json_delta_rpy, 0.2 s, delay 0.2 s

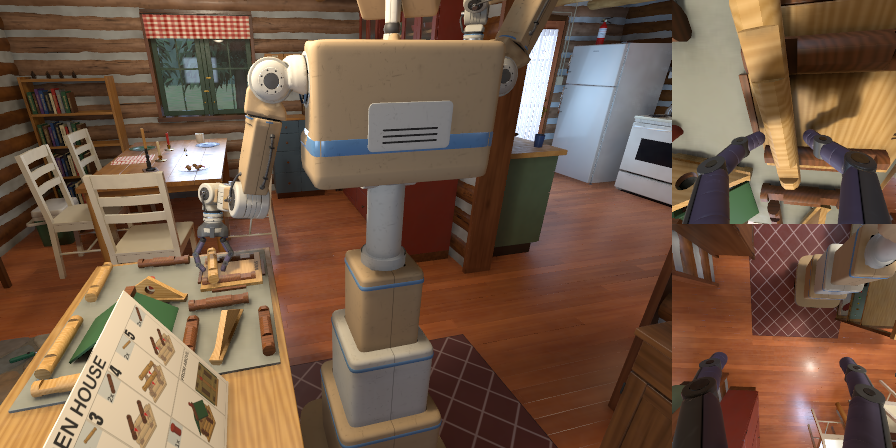R 284 -377 538, 0 0 -100, 0 100 0, 126, tips 0 -74 146, 0 74 147. L 220 488 43, -24 11 -96, -1 -99 -11, 43, tips 0 30 146, 0 -30 146. Base. Camera -867 344 635, 89 -21 -40, -24 -97 -1

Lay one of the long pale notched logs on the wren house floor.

{"left": {"position": {"x": 4.1, "y": 0.3, "z": 2.7}, "rotation": {"roll": -0.6, "pitch": 0.3, "yaw": 1.7}}}
